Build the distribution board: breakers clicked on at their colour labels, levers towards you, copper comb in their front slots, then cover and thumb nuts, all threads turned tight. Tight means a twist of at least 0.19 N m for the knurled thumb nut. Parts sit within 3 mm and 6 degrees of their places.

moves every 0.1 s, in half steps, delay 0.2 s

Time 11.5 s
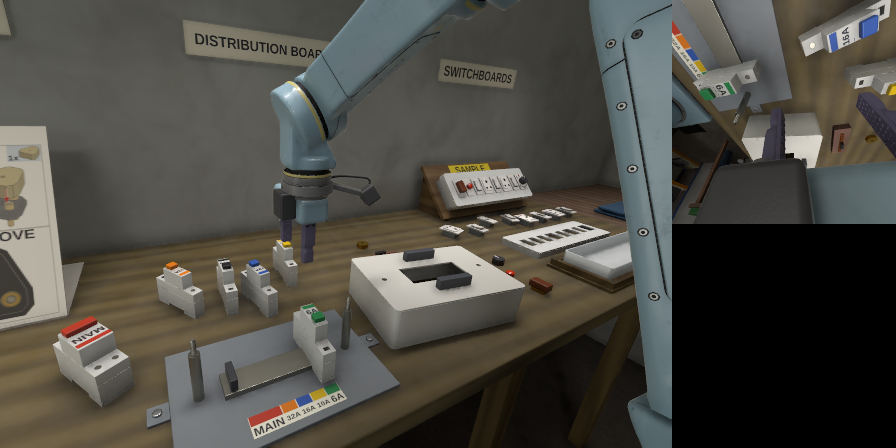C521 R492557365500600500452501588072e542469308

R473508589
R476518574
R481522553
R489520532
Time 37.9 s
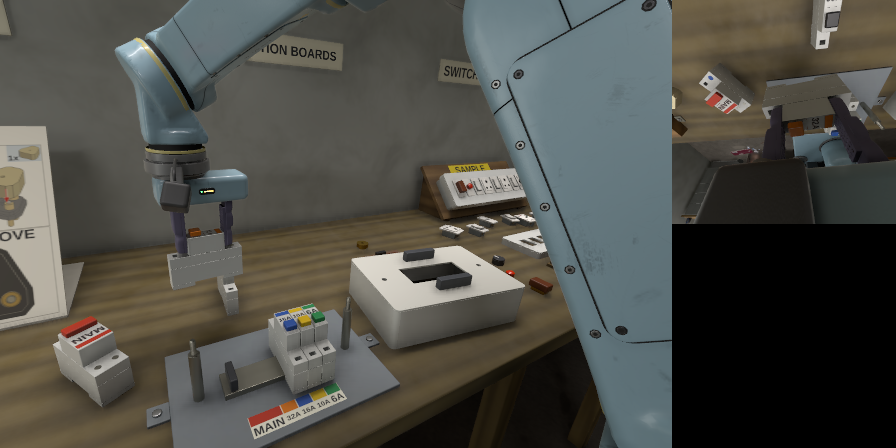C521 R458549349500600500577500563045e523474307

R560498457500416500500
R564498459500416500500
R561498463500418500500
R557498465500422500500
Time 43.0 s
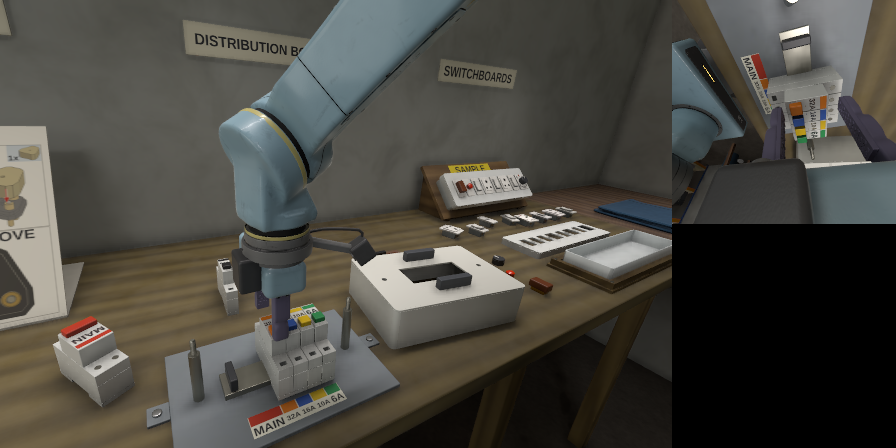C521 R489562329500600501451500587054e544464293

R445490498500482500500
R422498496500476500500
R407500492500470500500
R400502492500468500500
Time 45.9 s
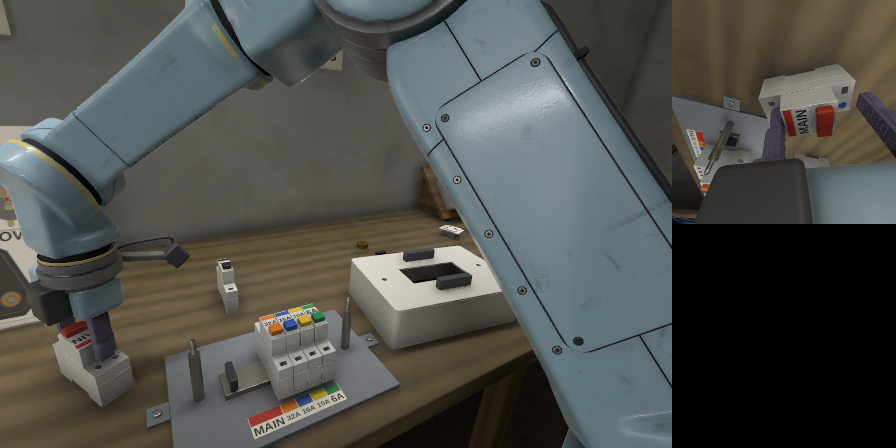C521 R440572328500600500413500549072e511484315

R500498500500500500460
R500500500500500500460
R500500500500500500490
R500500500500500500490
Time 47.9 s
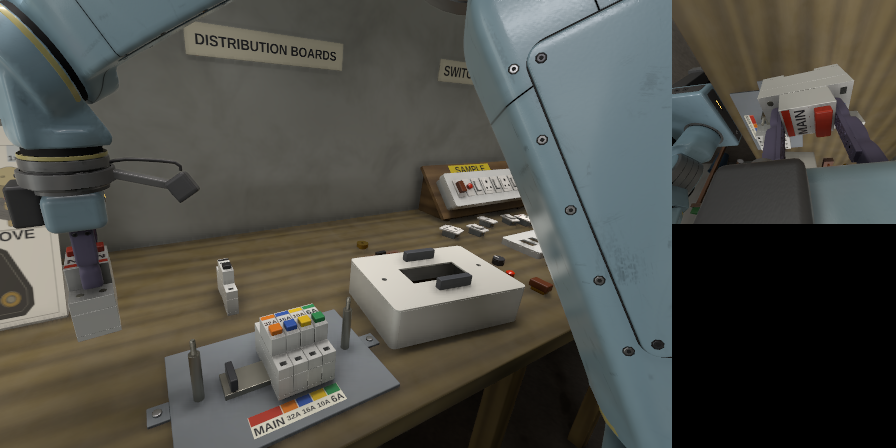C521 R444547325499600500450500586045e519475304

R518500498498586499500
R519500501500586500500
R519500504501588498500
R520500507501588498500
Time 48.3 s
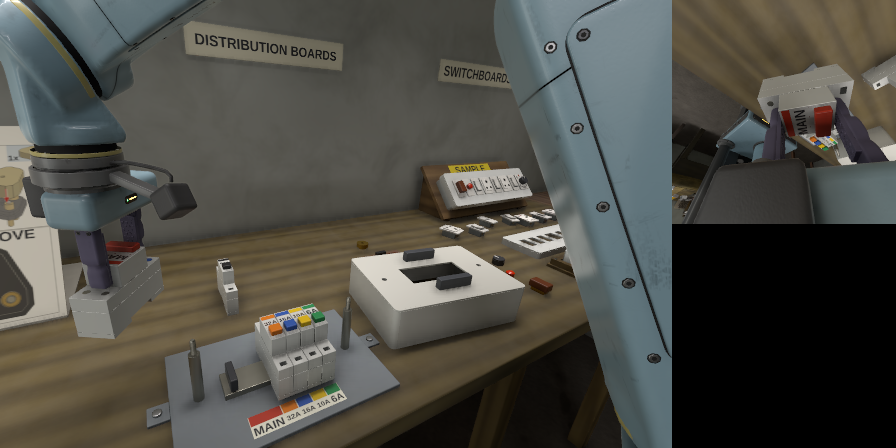C521 R448547325500600500512500599045e521472300

R522500511500586500500
R523498512500586500500
R523500512500586500500
R527500514500586500500
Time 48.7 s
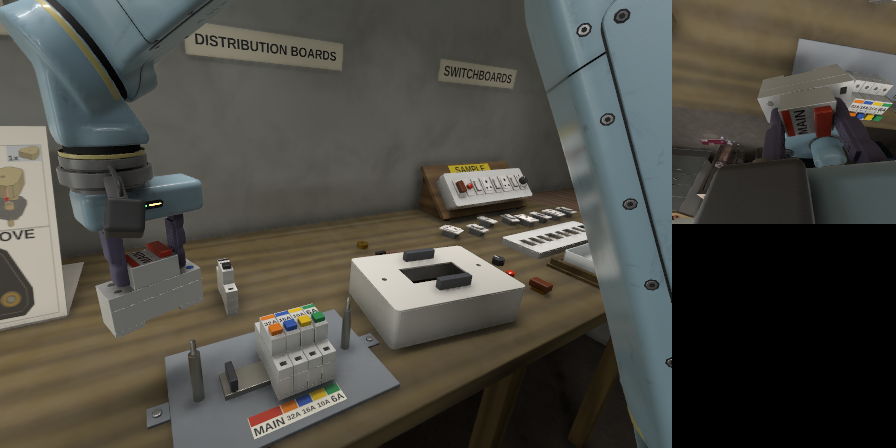C521 R453547326500600500570500571045e523470296

R530500517500586500500
R532498518500586500500
R534500517498586499500
R539500518498588499500
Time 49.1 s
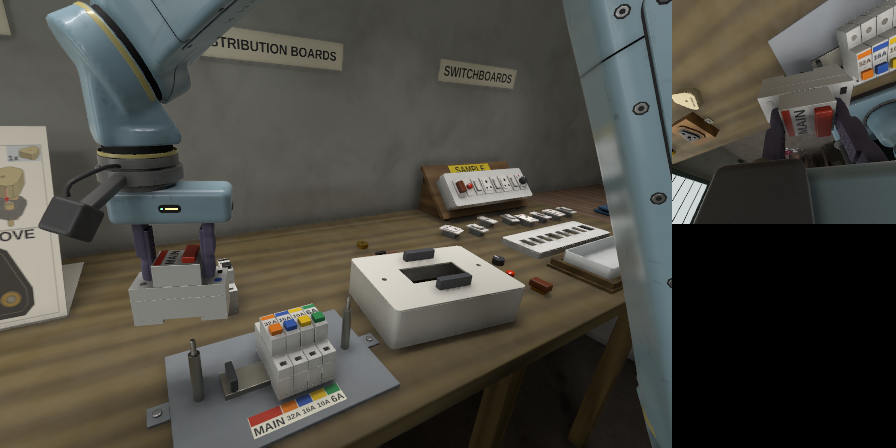C521 R459547329500600501599500514045e526469293

R542498518500586500500
R541498515500584500500
R541500512500580500500
R538502512500570500500
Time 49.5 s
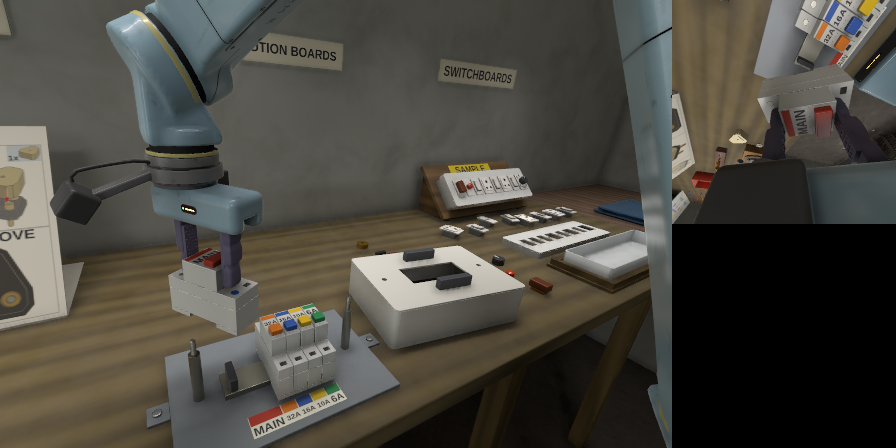C521 R467547333500600500587500451045e530467291

R533506509500558500500
R521510505498538499500
R510512503498520499500
R504508501
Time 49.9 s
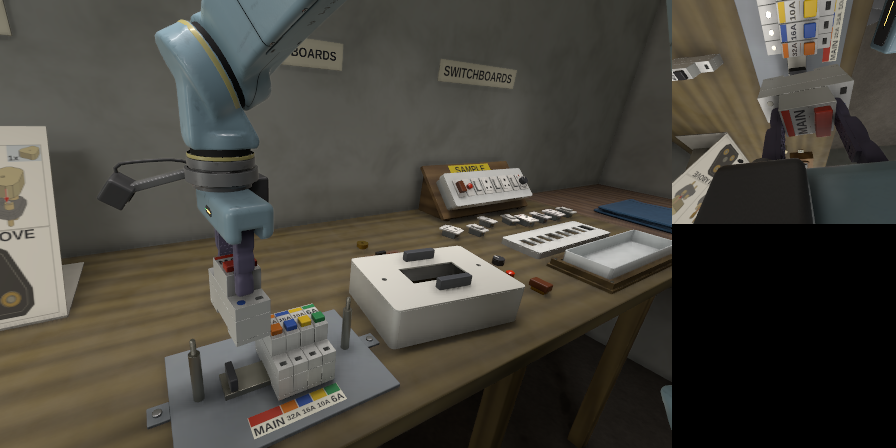C521 R475548335500600500554501416045e534465289

R503502500500502500500
R500500500
hold
hold
hold
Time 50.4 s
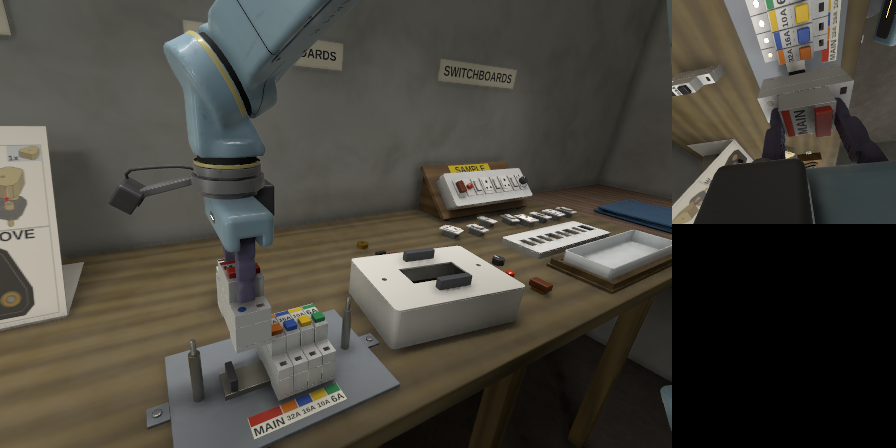C521 R476549335500600500549500413045e534465289

R502506501
R502516501
R505532503501502498500
R508546503
R508548503
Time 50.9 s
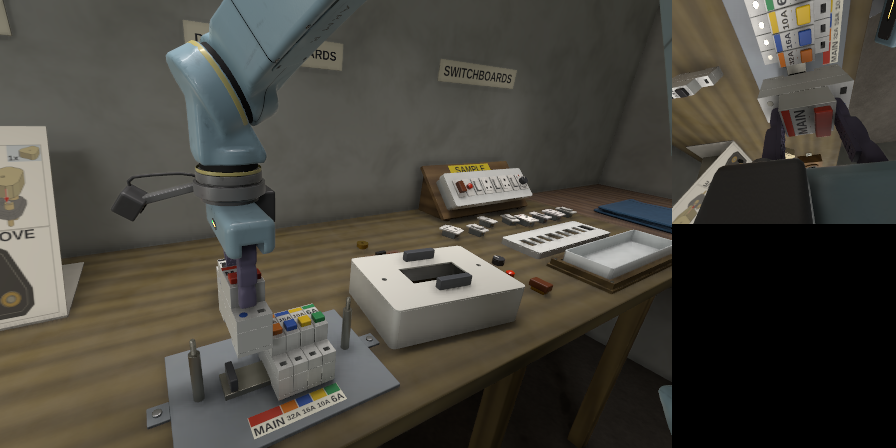C521 R476552335500600500549500413045e533466289

R505544503501500498500
R503536502
R503530500
R502526501
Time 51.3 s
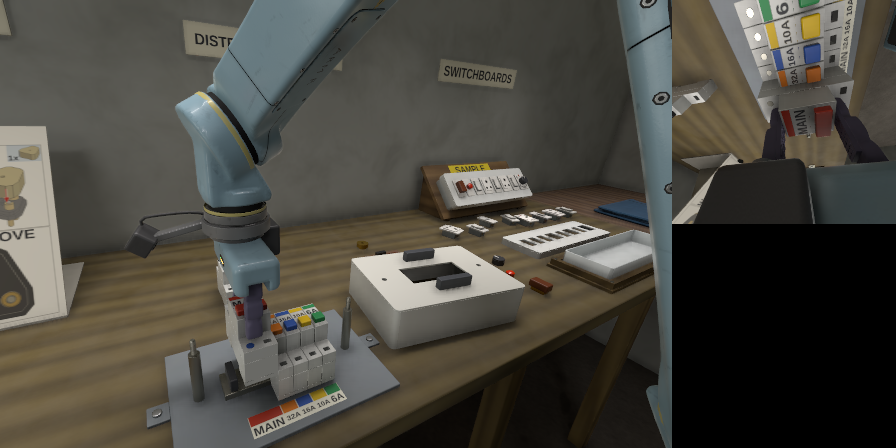C521 R477562336501600501548500413045e530467291

R502528501
R502528501
R502528501
R502528501
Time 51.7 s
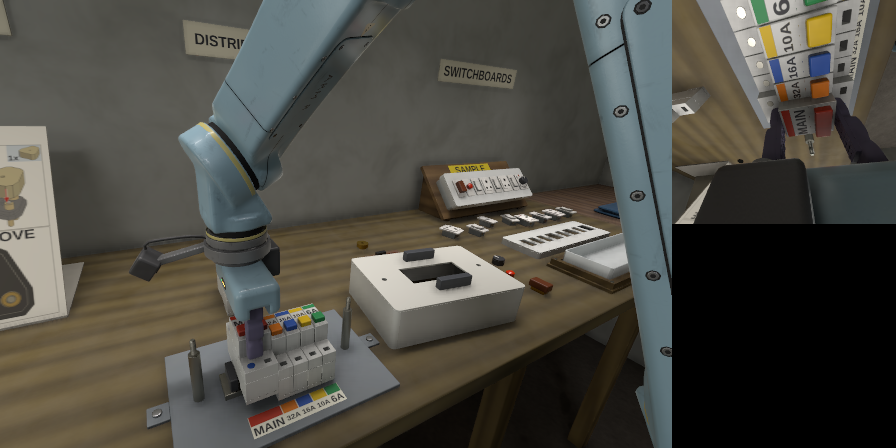C521 R477568336501600501548500413045e527468293

R503532502
R503538502
R503540500
hold
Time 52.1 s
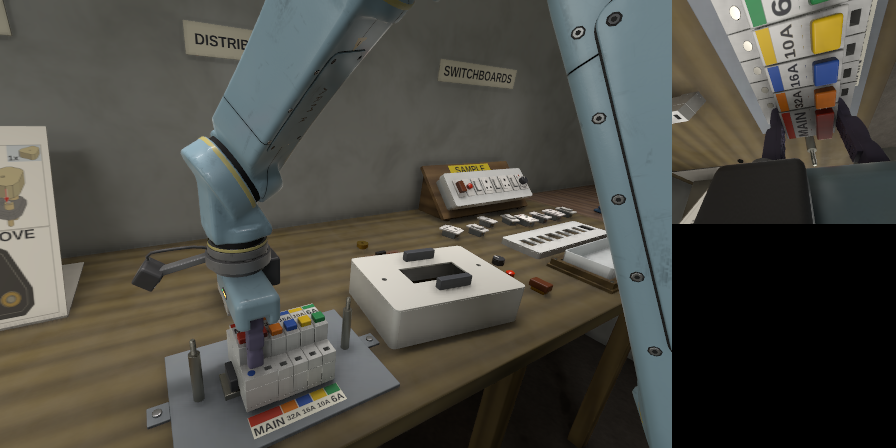C521 R477571336501600500548499412045e525469295

R502534501
R502522501
R502510501
R500500500
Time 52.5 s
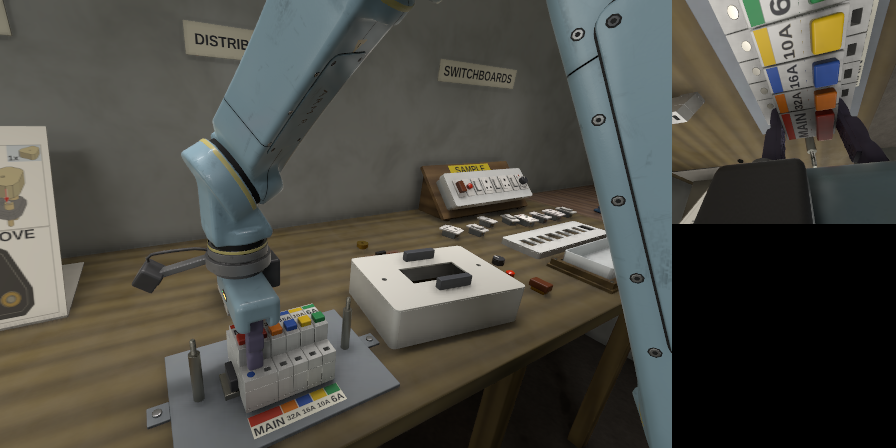C521 R477571336501600500548500412045e525470295

R500492500
R500490500
hold
hold
R500490500503500500510
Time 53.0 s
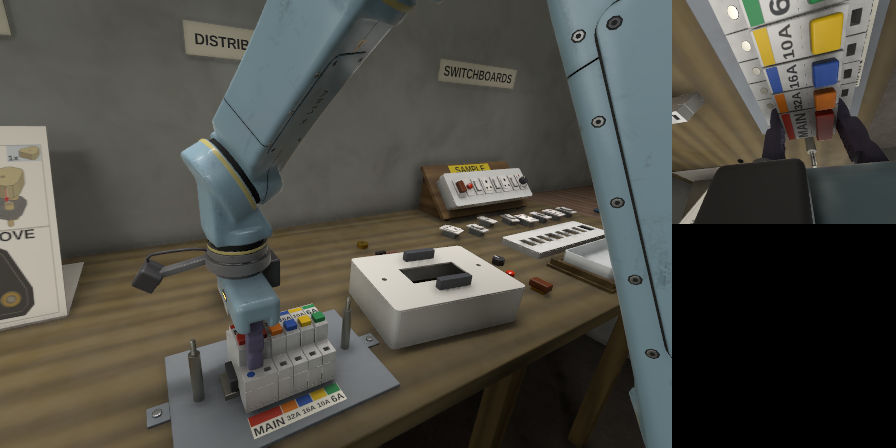C521 R477571336501600500548500412045e525470294

R500490500503500500509
hold
hold
R500502500
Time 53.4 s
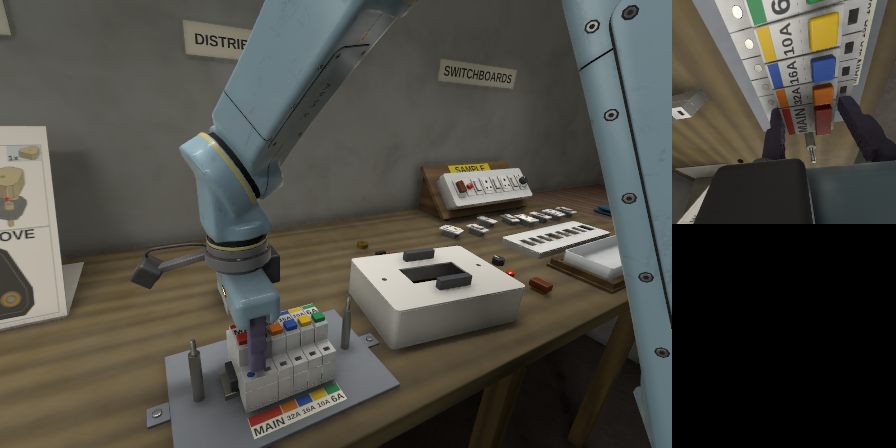C521 R477570336500600502548501412054e526469294

R499500502
R498490503
R498472503
R500456503
R500446503500498500500
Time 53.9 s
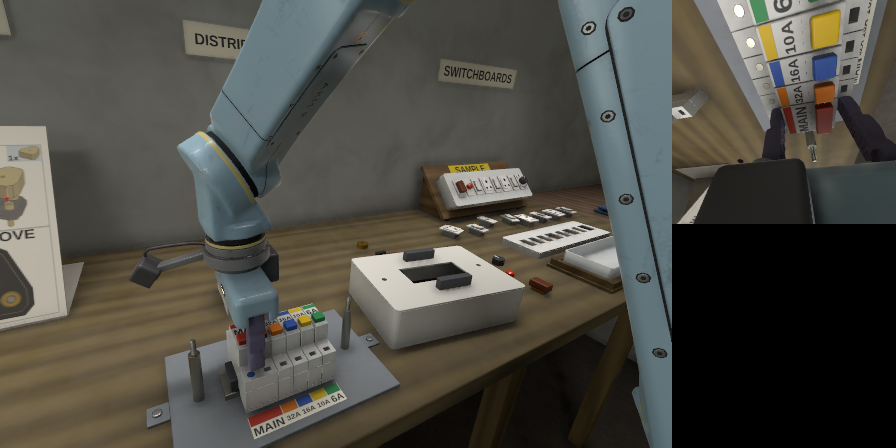C521 R477569336501600502548501412054e526469293

R506452509500492500496
R514470525500486500500
R523488544500476500500
R532496562498464499500
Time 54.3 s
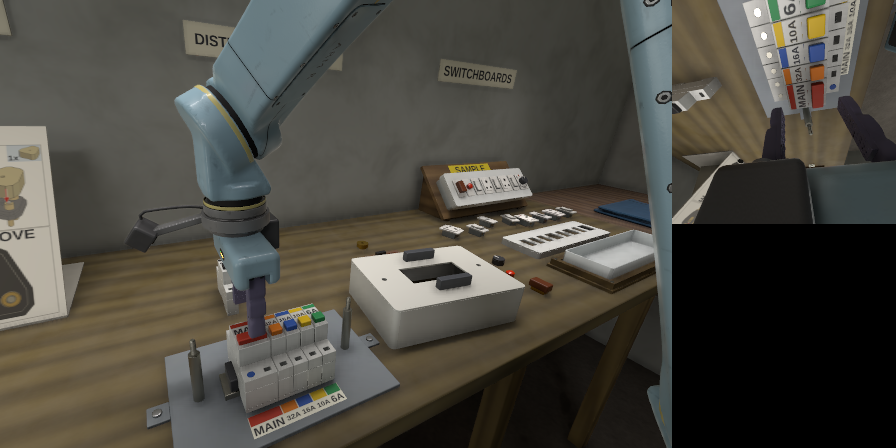C521 R477559337501600502551501414053e531467291

R541500576498456499500
R545500584500452500500
R549502587500448500500
R550502588500448500500
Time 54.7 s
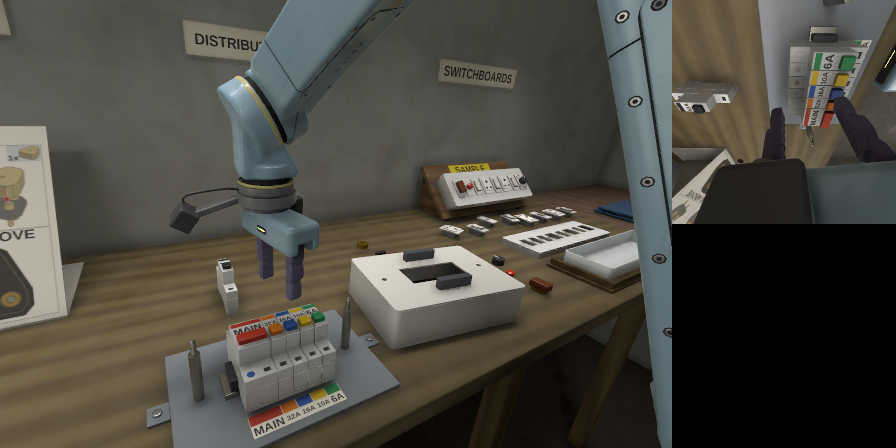C521 R484557350501600501570500429050e532468296

R552500589500448500500
R551500586500448500500
R553500587500448500500
R554500586500448500500
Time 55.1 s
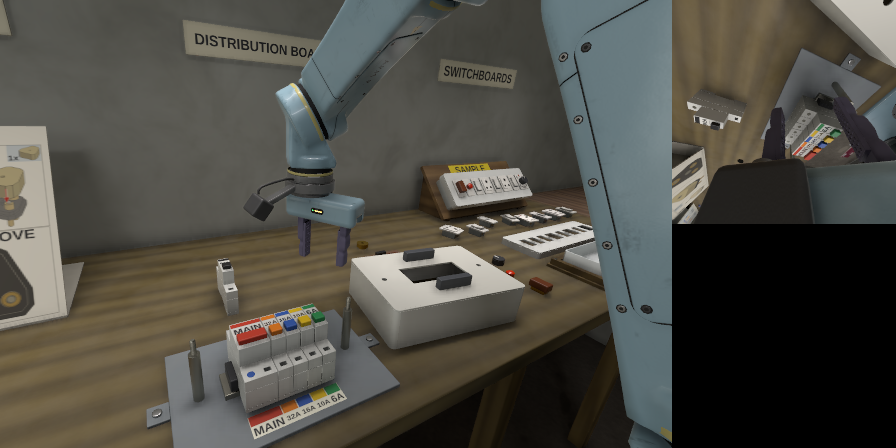C521 R495557369500600501592500461050e533470306

R554504586500446500500
R557510585500446500500
R557522585502448501500e528532567
R557536582502450501500
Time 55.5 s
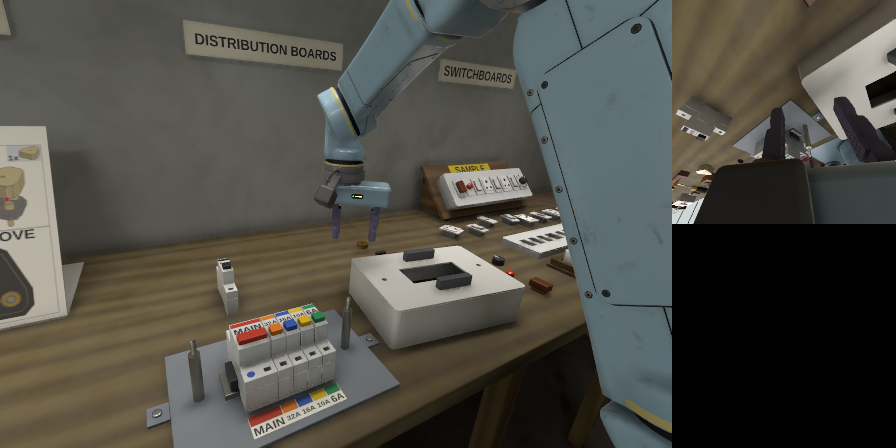C521 R507557387500600500600500499050e537475318

R551546576501454498500
R542550565501462498500
R530540544500474500500
R519526526500484500500
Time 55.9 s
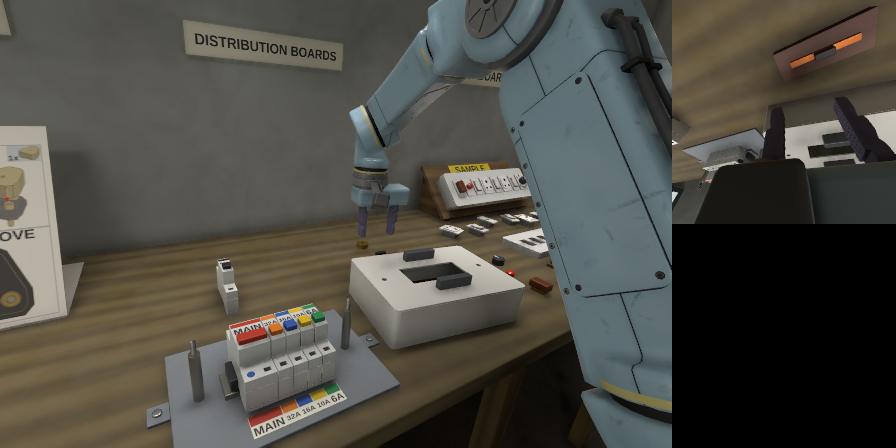C521 R520564405500600500593500536050e542483333

R508512513502492501500
R502504504
hold
hold
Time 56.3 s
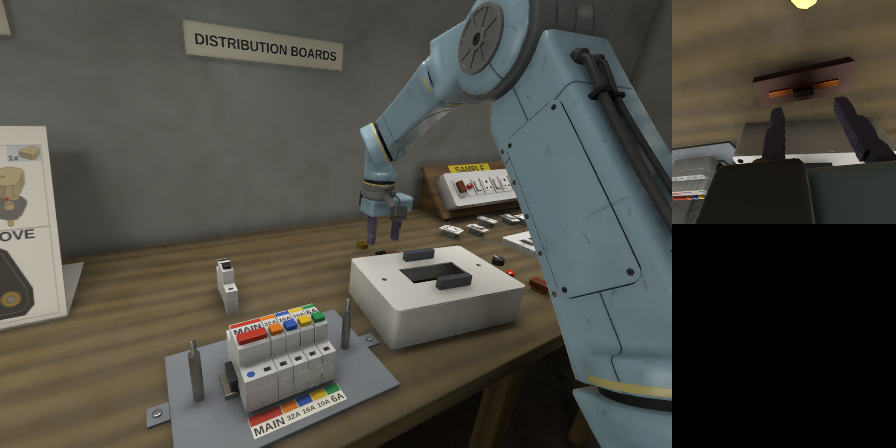C521 R524570412500600500587500549050e545488340

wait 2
R502504501
R502510501
R505518503
R508526503
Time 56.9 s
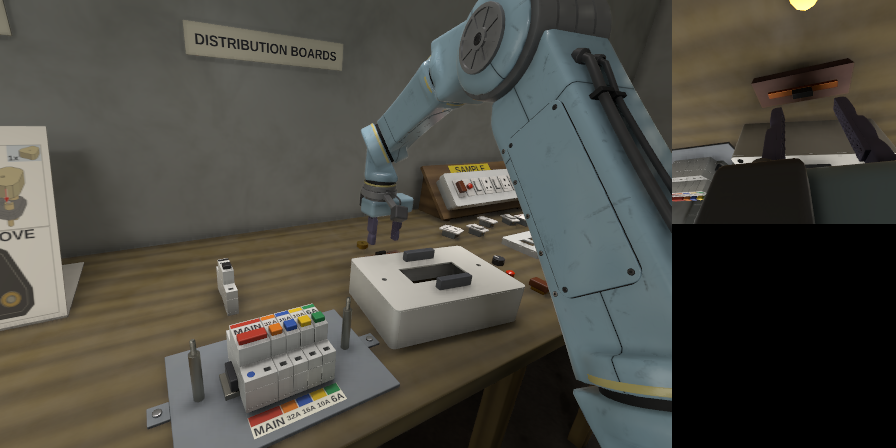C521 R525571412500600500587500549050e545488340

R509528504
R506526505
R505520503
R503512502
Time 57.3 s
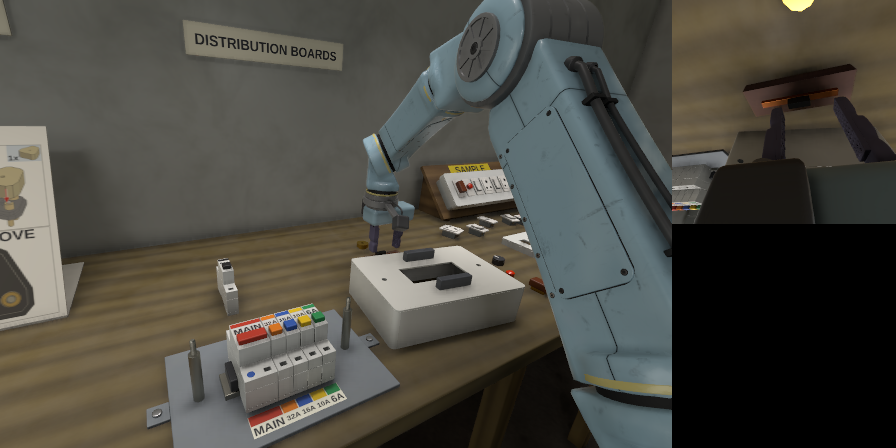C521 R526576413500600500587500549050e545489342

R502504501
R500502500
R500500500501500498460
R500500500500500500460
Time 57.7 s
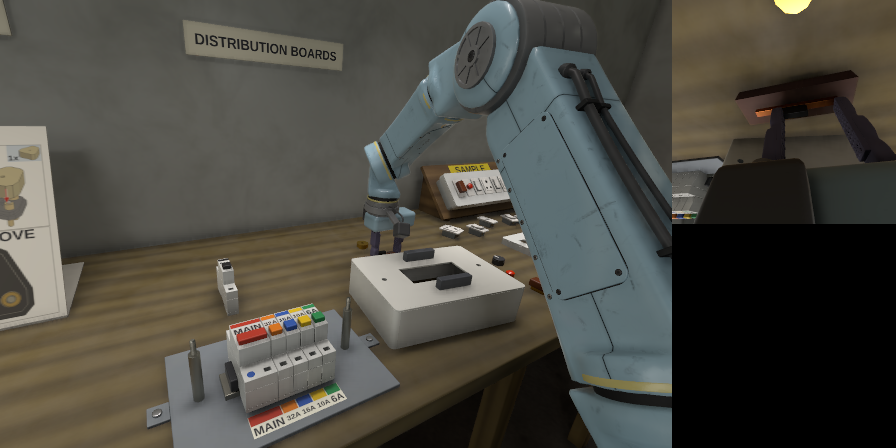C521 R527579413500600500587500549050e545491343

R498500499500500500460
R500500500500500500460
hold
hold
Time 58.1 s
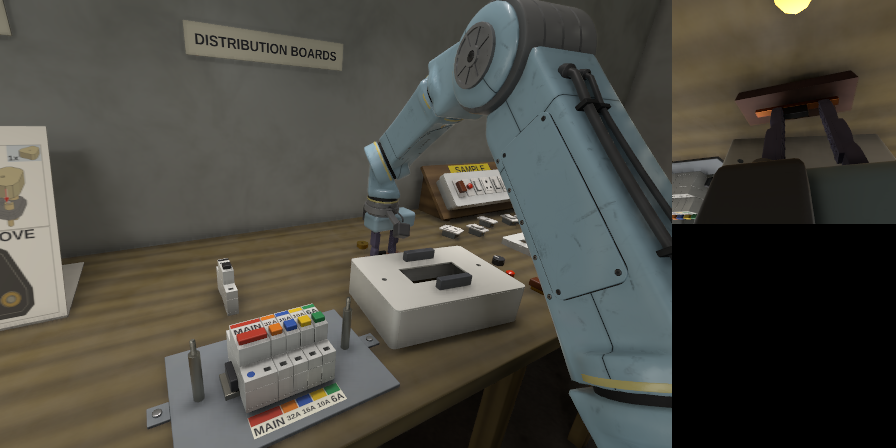C521 R527579413500600500587500549028e545491343

hold
hold
R500490500
R500478500
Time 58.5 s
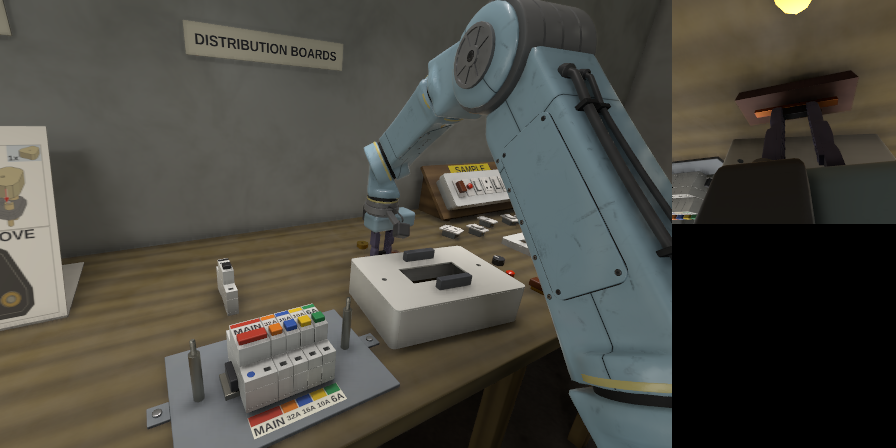C521 R527579413500600500587500549023e545491343

R500454497
R497434493
R492418477
R485414460
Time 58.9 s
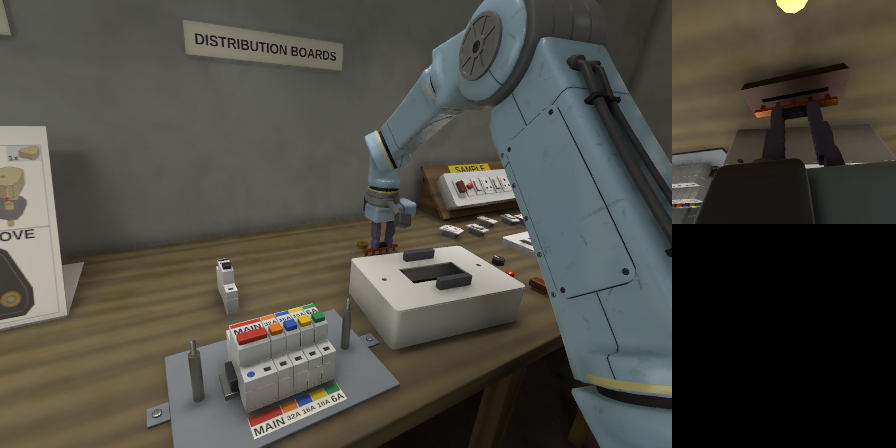C521 R527572413500600500587500549023e546489341

R476428438
R470452419498500499500
R464474406
R462490399
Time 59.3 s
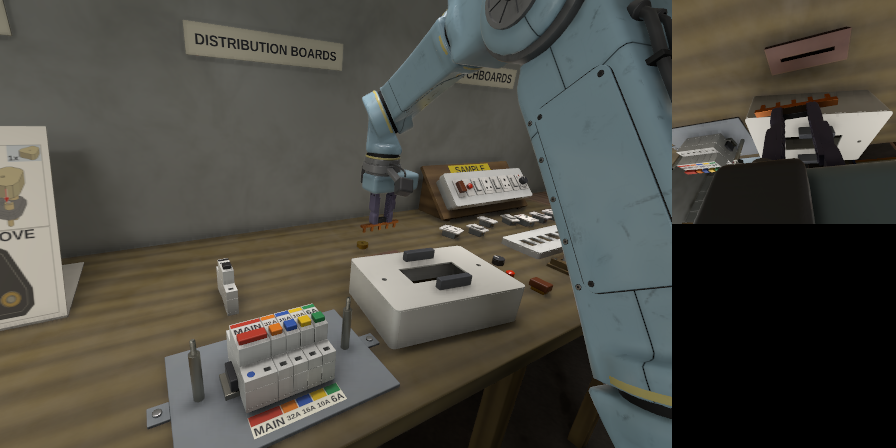C521 R523555403500600501587500549023e545480330

R460498398
R460500395
R461500396
R461500396
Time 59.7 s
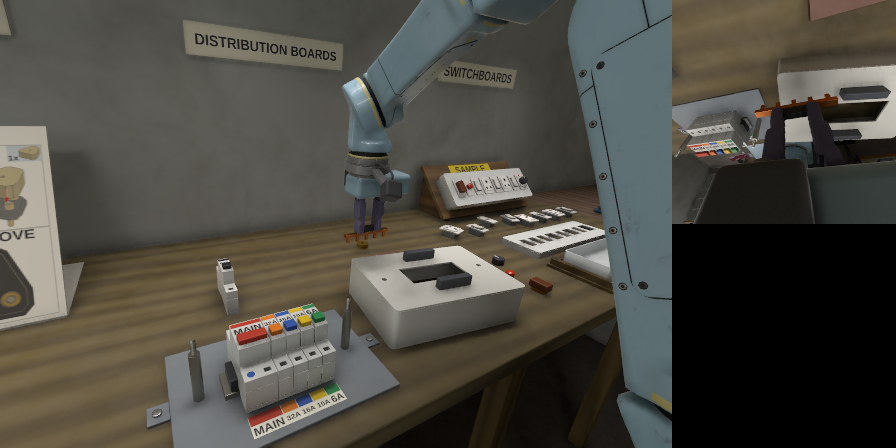C521 R514553381500600500587499549023e545471314

R461500396
R460498395
R460498395
R460500398
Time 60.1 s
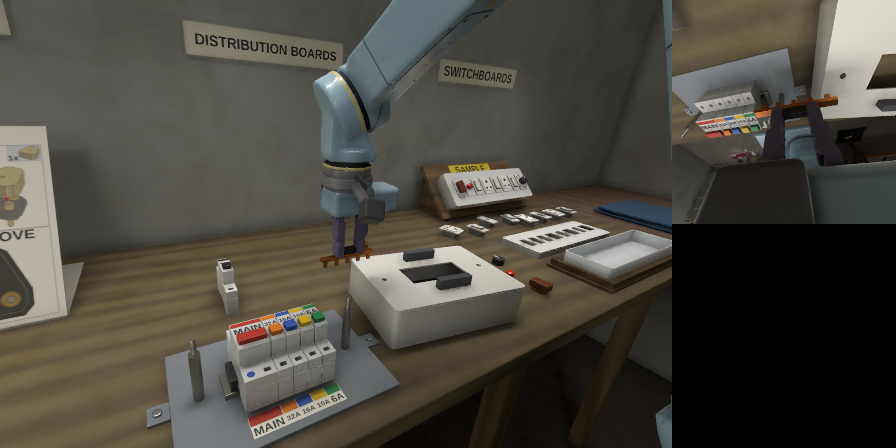C521 R505553358500600500587499549023e545466300

R462500402
R465504411
R473514429
R480526449
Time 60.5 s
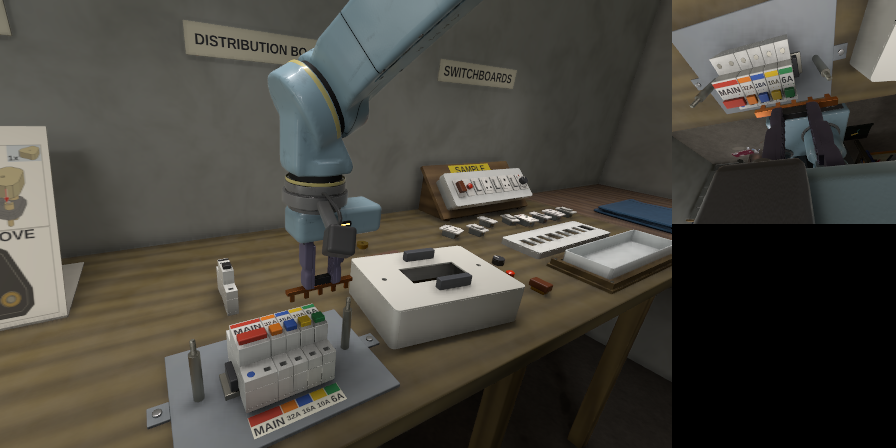C521 R496553336500600500587499549023e547463288

R489536470
R495538487
R498530496
R500518500
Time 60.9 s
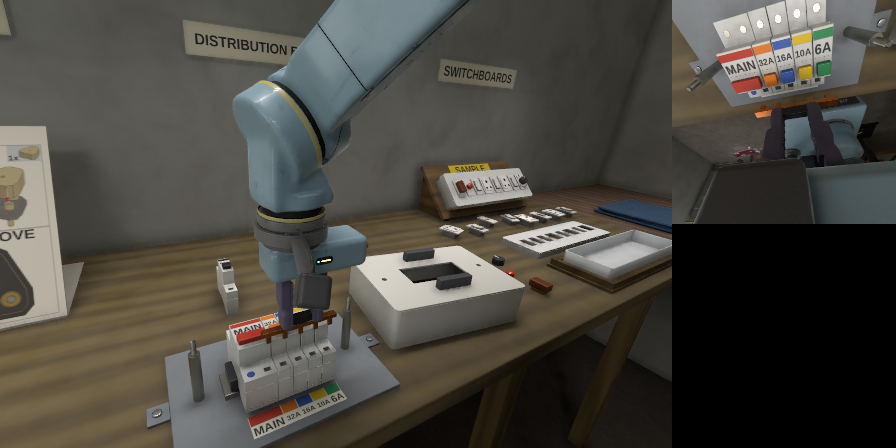C521 R493560327501600500587499549023e547463285

R502510501
hold
hold
hold
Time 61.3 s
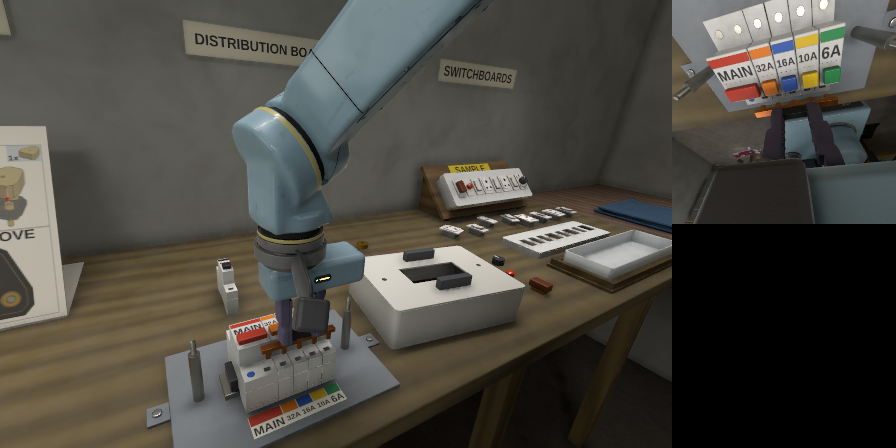C521 R493563327500600500587500549023e545463288

hold
R499506502
R499514502500502500500
R499516502
R499516502
R499514502
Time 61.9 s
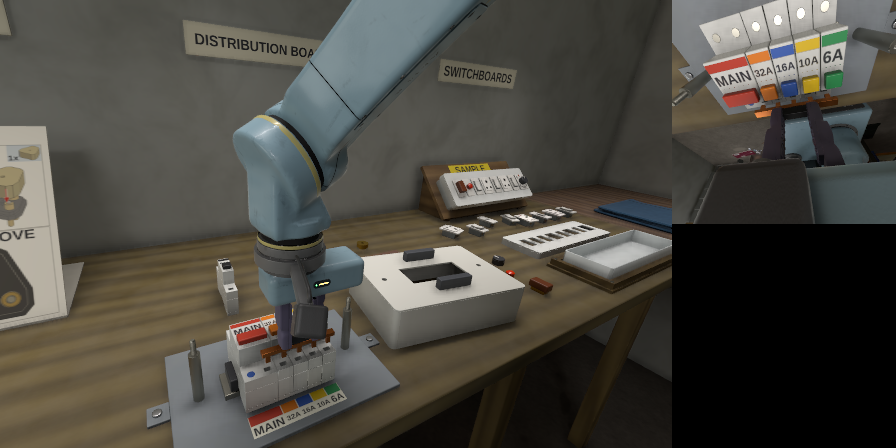C521 R493565327500600500588500548023e544464289

R500512500
R500512500
R500514500
R500516500
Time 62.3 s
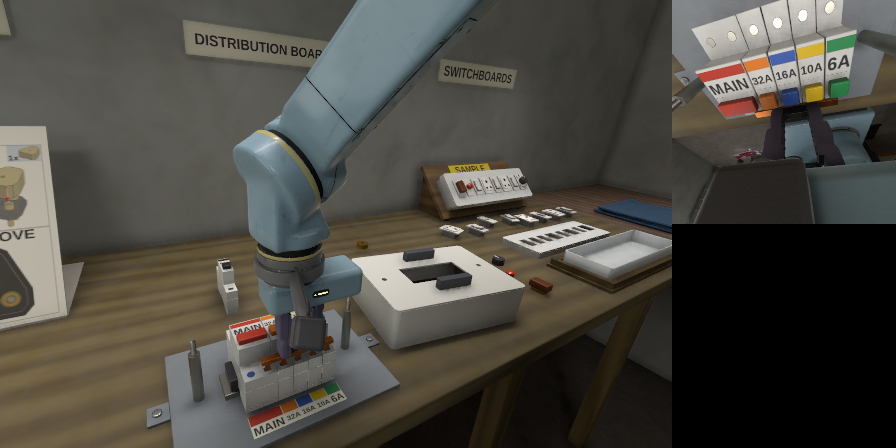C521 R492568327500600500588500548023e542464290

R500516500
R500516500
R500518500
hold
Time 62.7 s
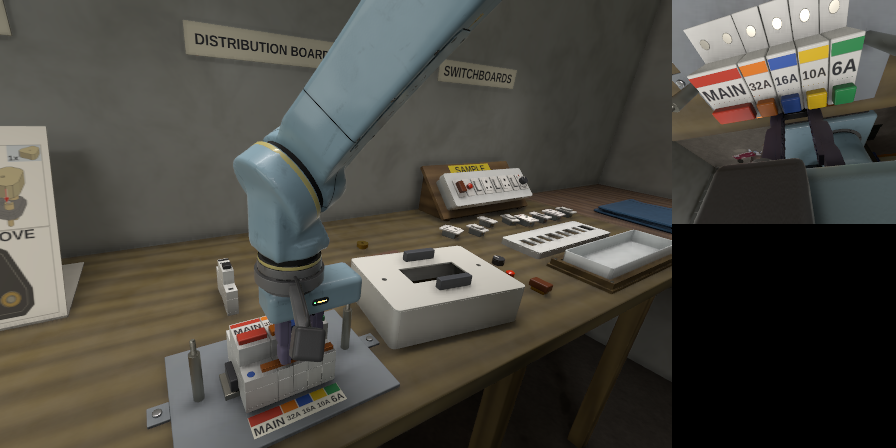C521 R492570327500600501588499548023e541464292

R500516500
R500510500
R500504500
R500502500
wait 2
R500502500500500500510
R500502500500500500509
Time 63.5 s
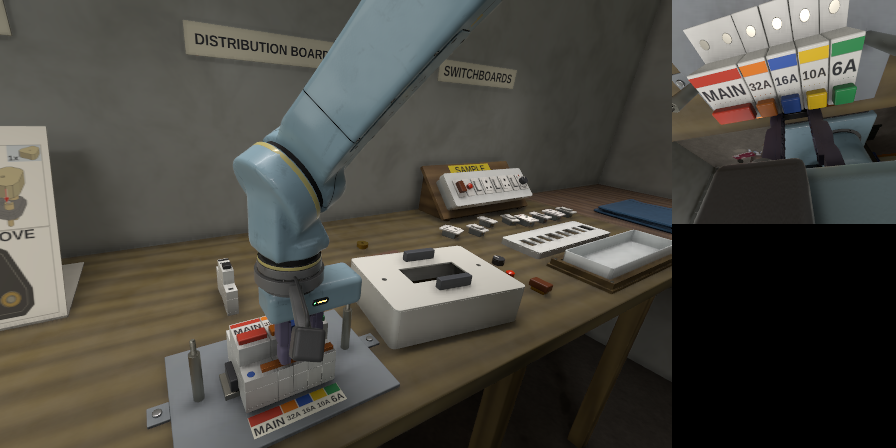C521 R492570327500600500588499548023e541465292

hold
hold
R500502500
R497500500
